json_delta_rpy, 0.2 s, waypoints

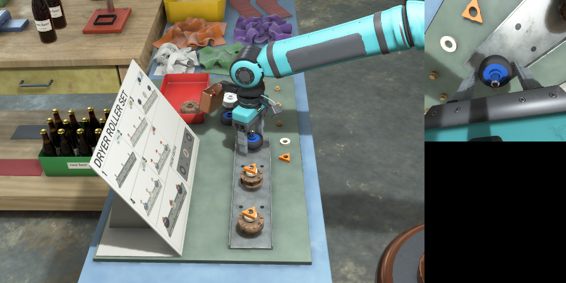R 674 -49 47, 0 0 -100, 34 94 0, 72. Camera 453 1031 882, 23 -76 -60, -97 -24 -7

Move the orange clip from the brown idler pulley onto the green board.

{"arm": {"position": {"x": -0.6, "y": 0.4, "z": 6.9}}}
